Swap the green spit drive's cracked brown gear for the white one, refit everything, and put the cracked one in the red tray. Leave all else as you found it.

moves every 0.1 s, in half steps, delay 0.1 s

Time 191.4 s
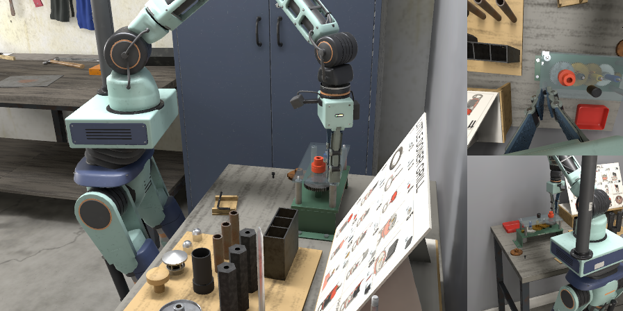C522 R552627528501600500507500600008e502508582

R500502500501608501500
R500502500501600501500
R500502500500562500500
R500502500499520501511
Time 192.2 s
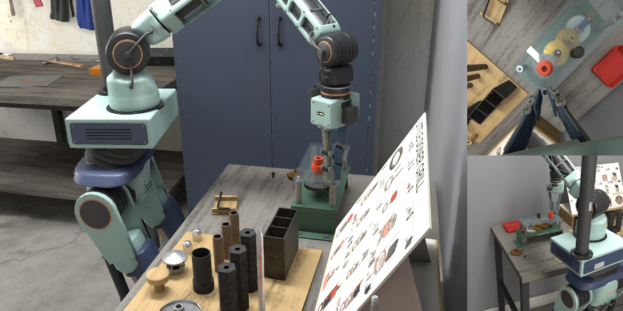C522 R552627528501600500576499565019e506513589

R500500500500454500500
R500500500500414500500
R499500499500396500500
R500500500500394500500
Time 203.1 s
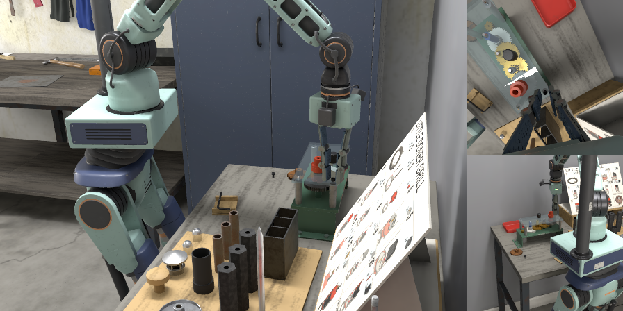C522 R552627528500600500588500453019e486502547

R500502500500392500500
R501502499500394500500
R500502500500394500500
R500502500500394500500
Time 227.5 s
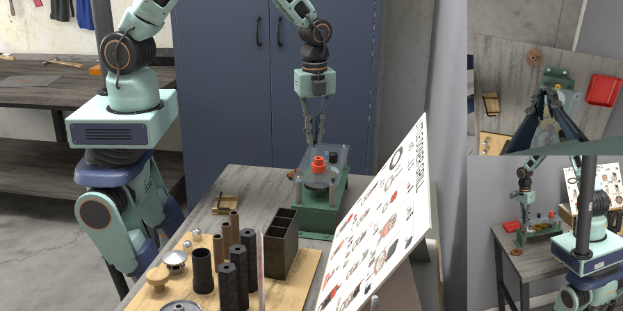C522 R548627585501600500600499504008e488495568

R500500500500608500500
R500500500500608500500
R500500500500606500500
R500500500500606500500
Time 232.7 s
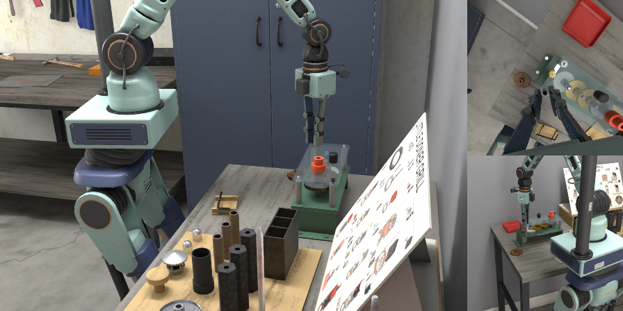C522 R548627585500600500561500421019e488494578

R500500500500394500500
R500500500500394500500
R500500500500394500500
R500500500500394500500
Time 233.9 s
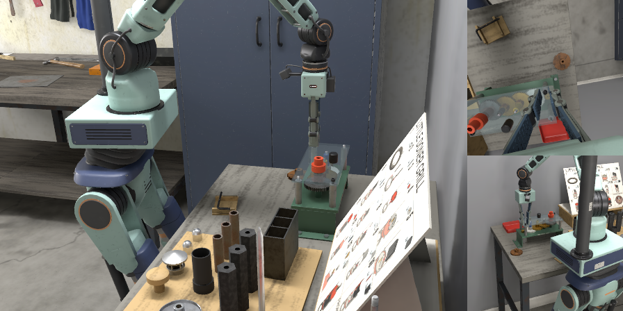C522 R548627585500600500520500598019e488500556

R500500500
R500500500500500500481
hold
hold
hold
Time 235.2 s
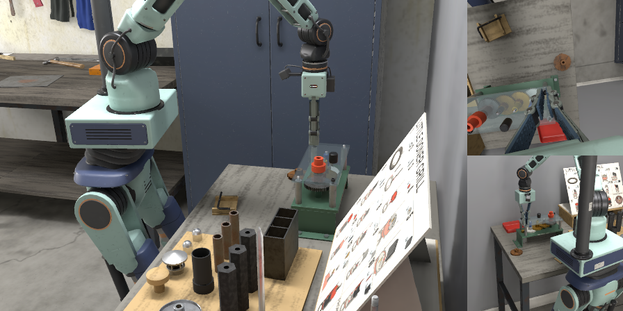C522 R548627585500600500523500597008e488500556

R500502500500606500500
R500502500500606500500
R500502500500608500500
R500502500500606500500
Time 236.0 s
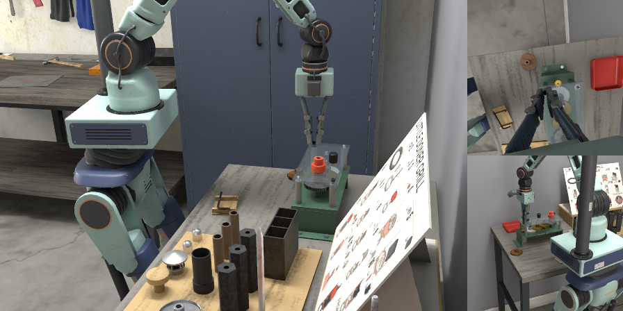C522 R548627585501600500597499474008e488495571

R500502500499608501500
R500502500500608500500
R500502500500606500500
R500502500500606500500
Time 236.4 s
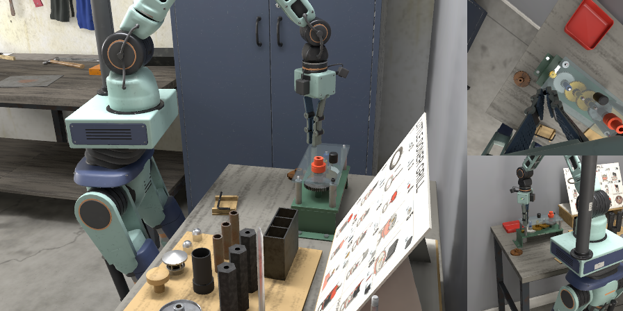C522 R548627585501600500548500412008e488493579

R500502500500606500500
R500502500500608500500
R500502500500606500500
R500502500500606500500
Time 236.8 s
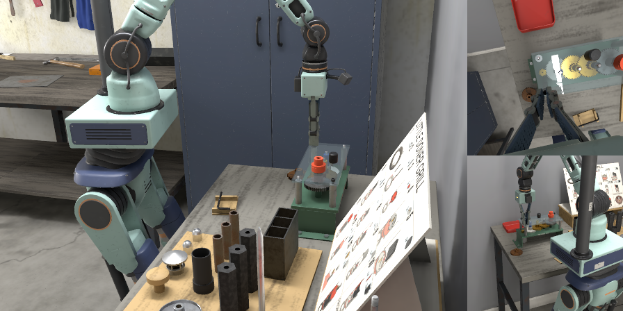C522 R548627585501600500469500405008e488493586

R500502500500606500500
R500502500500606500500
R500502500500606500500
R500502500500606500500
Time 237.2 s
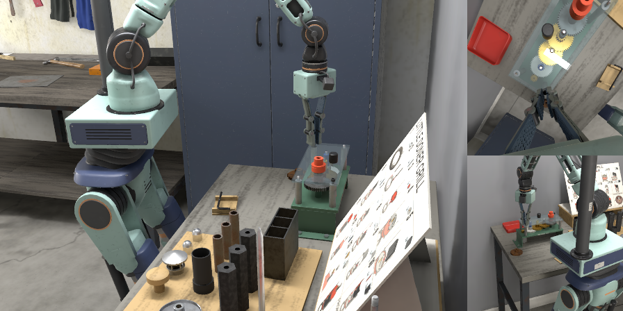C522 R548627585501600500410501456008e488494594

R500502500500606500500
R500502500500608500500
R500502500500606500500
R500502500500606500500
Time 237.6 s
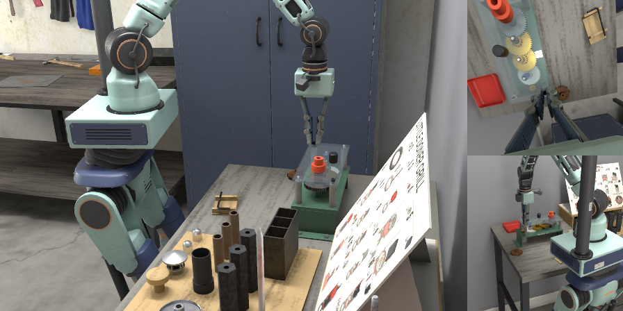C522 R548627585501600500406501535008e488495601

R500502500500606500500
R500502500499606501500
R500502500499606501500
R500502500500606500500
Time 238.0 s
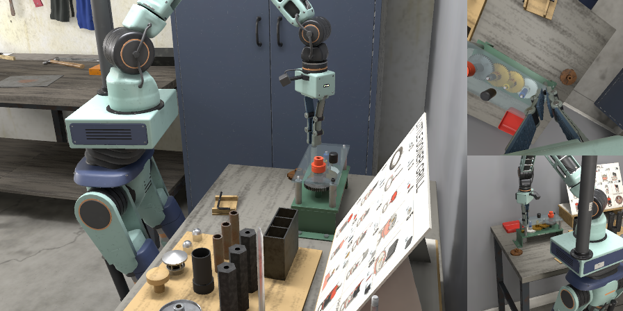C522 R548627585501600500460500592008e488498609

R500502500500608500500
R500502500500600500500e503524544
R500502500500560500500
R500502500499522501511
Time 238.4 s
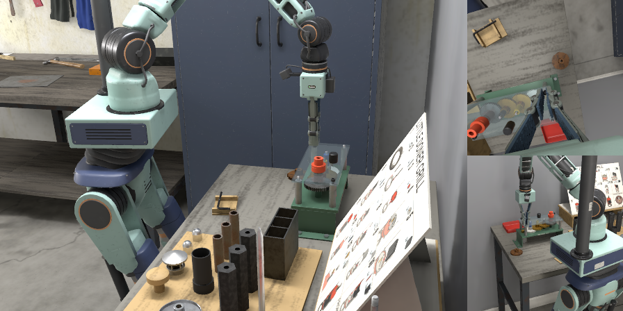C522 R548627585501600501533499595008e488502618

hold
hold
hold
R500502500500492500500
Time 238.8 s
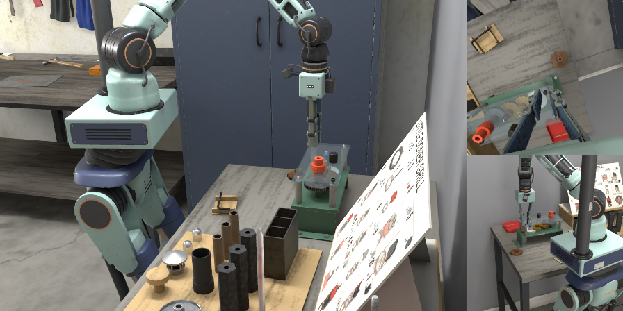C522 R548627585500600500537500593019e488503619

R500502500500454500500
R500502500500414500500
R500502500500396500500
R499502499500394500500
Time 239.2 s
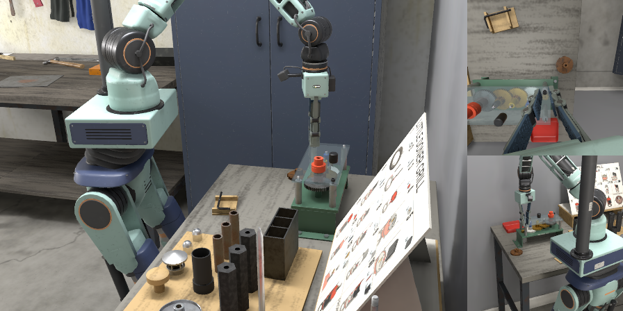C522 R548627586501600500494500600019e488501616

R499502499501392501500
R499502499501394501500
R500502500500392500500
R501502501501394499500
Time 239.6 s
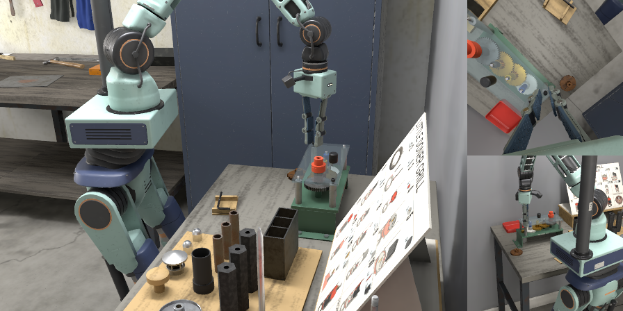C522 R548627585500600500424500565019e488497607

R501502501500392500500
R500502500500394500500
R500502503500394500500
R500502500500394500500
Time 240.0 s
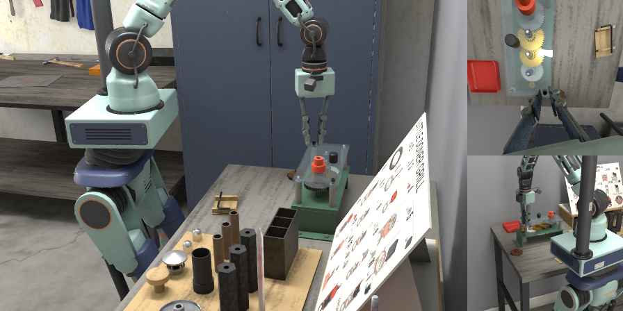C522 R548627586501600500400501490019e488495599

R501502499500394500500
R501502499500392500500
R501502499500392500500
R501502499500394500500
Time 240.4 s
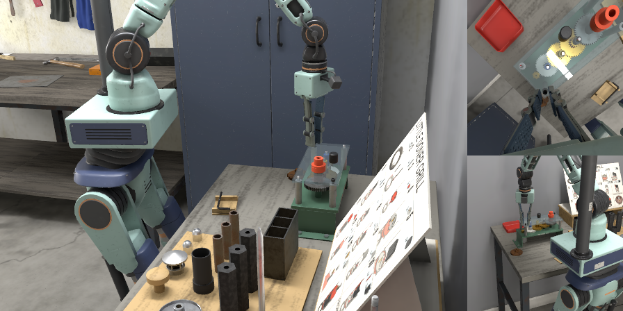C522 R548627586501600500439500421019e488494592

R501502499500394500500
R501502499501394501500
R500502500501394501500
R499502499500394500500
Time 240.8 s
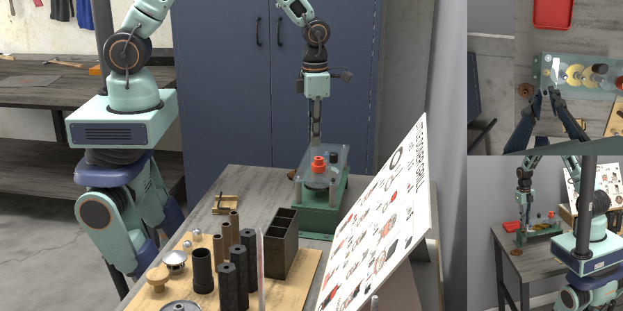C522 R548627585500600500515500401019e488493584

R500502500500392500500
R499502501500392500500
R500502500500394500500
R499502499500394500500
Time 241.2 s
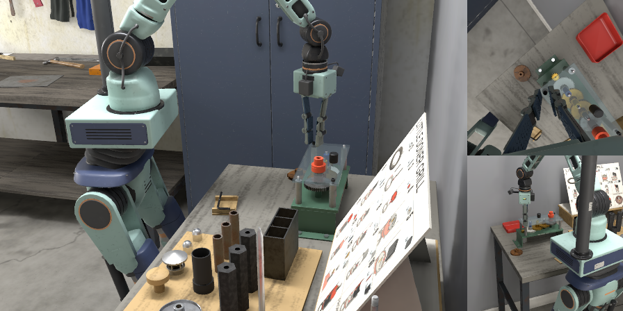C522 R548627585501600500582499443019e488494577

R500502500500394500500
R500502500500394500500e502506472
R500502500500392500500
R500502500500392500500
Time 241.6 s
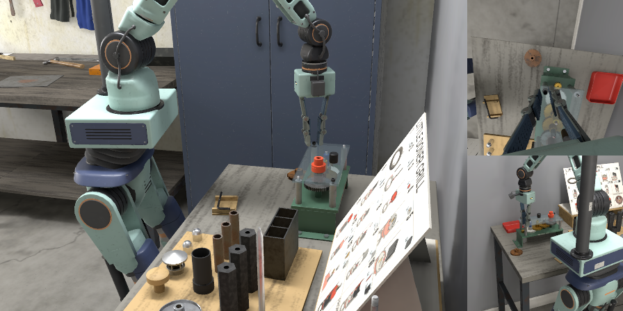C522 R548627585501600500598499519019e488495570

R500502500500394500500
R500502500500394500500
R501502499500394500500
R501502499500402500500
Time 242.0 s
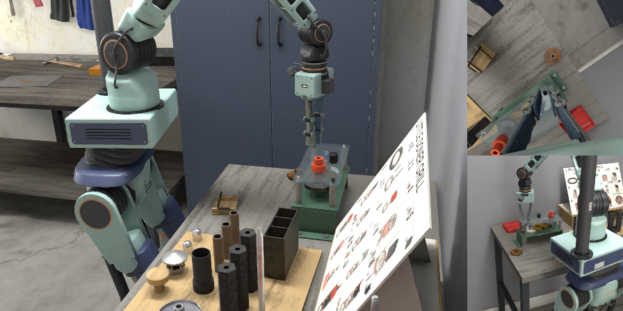C522 R548627585500600500553500585019e488497562

R500502500500440500500
R501500501500478500500
R501500501500496500481
hold
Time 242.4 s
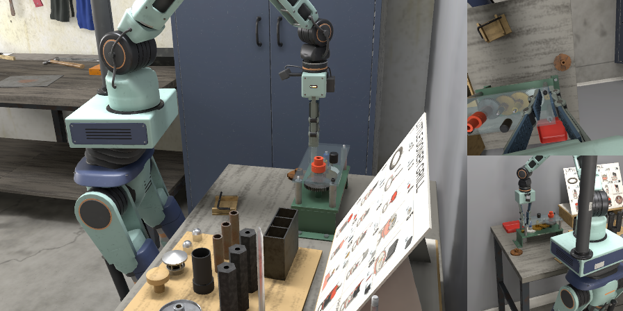C522 R548627585500600499519501598019e488499557

hold
hold
hold
hold
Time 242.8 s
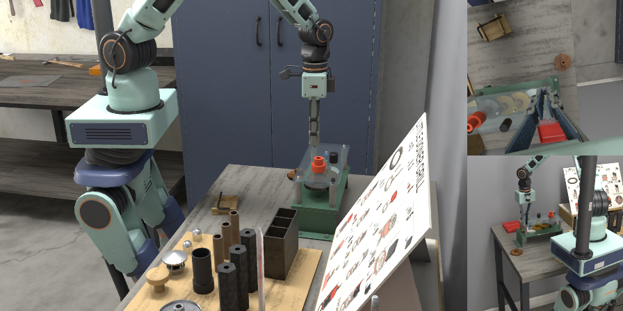C522 R548627585500600499519501598009e489499557

hold
hold
R500500500500546500500
R500500500500590500500
R500502500500606500500
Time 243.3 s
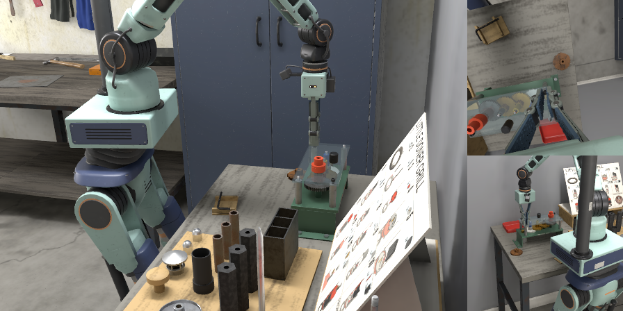C522 R548627585500600500532500595008e488499558

R500502500500606500500
R500502500500608500500
R499502501500606500500
R500502500500606500500
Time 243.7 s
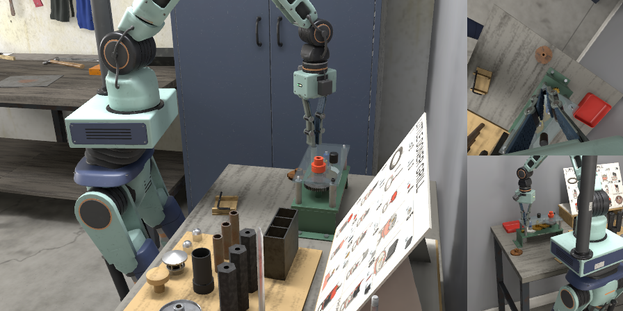C522 R548627585500600500590500543008e488496566

R500502500500606500500
R500502500500606500500
R500502500500606500500
R500502500499606501500
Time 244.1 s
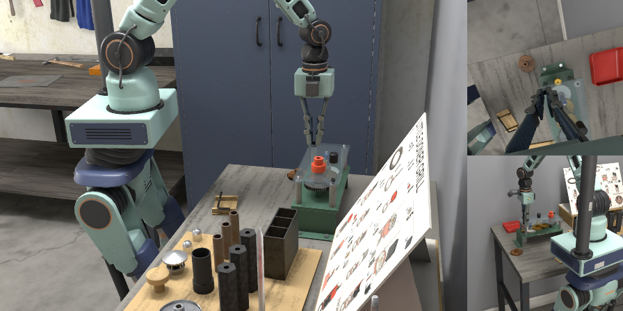C522 R548627585501600500593499464008e488494574

R500502500499608501500
R500502500500608500500
R500502500500606500500
R500502500500606500500
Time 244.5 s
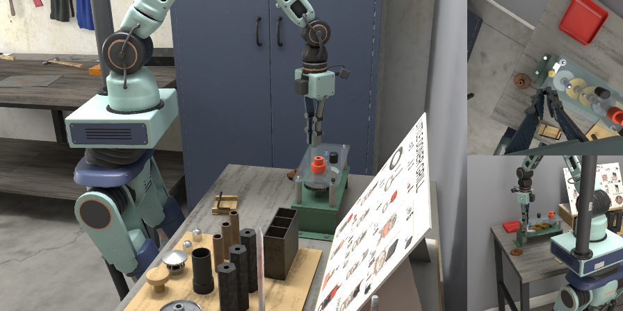C522 R548627585501600500539500408008e488493582

R500502500500606500500
R500502500500606500500
R500502500500608500500
R500502500500606500500
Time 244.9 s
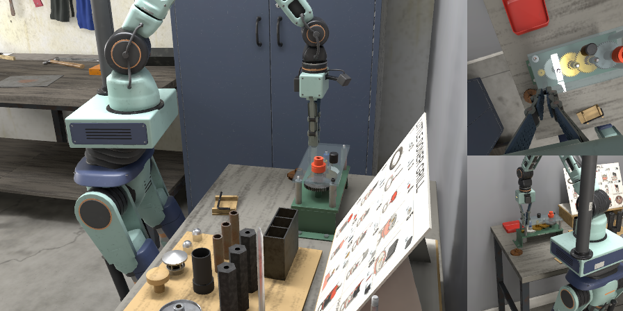C522 R548627585501600500460500408008e488493589

R500502500500606500500
R500502500500606500500
R500502500500606500500
R500502500500606500500
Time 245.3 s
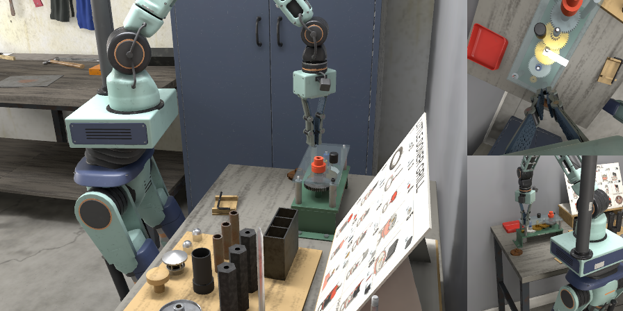C522 R548627585501600500406501466008e488494596

R500502500500606500500
R500502500500606500500
R500502500500606500500
R499502499500606500500
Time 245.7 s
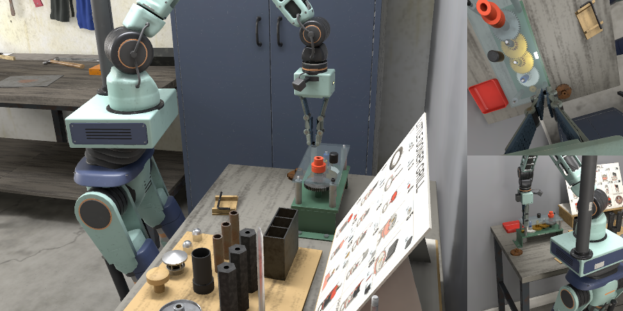C522 R548627585501600500410501544008e488496604

R499502499499606501500
R499502499499608501500
R499502499500606500500
R499502499500606500500
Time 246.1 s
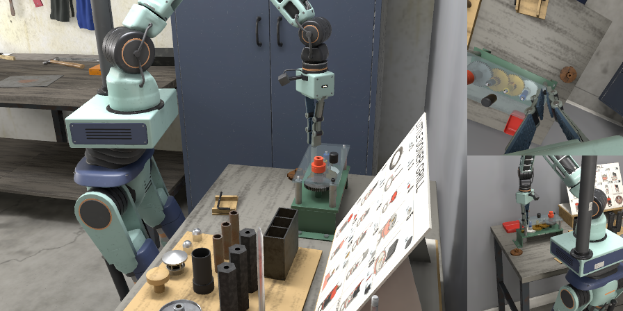C522 R548627585501600500470500595008e488499612

R500502500500600500500
R500502500500562500500
R500502500500522500511
hold
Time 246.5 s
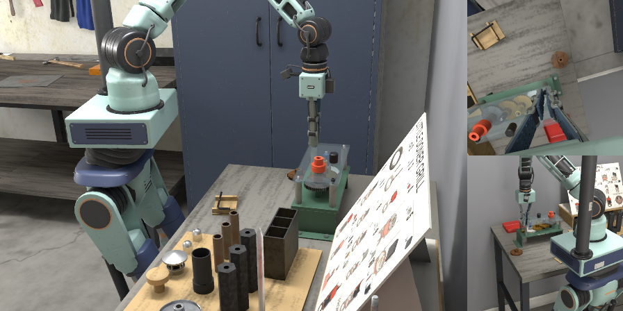C522 R548627585501600500534499594007e488503619

hold
hold
hold
hold
